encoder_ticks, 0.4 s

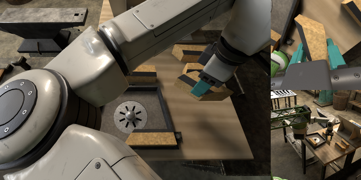R joints -62 82 82 116 -86 -101 -110, 708 34 1009, 0 0 -100, 84 -55 -1, 48. Torso joints 421. Base. Head 6 62. Camera 506 202 1323, 47 5 -88, 11 -99 0
1343,2976,2978,3369,1071,894,799,48,421,0,0,2048,2117,2754

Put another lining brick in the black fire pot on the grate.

1268,2973,2976,3404,1067,891,1040,38,421,0,0,2048,2117,2753
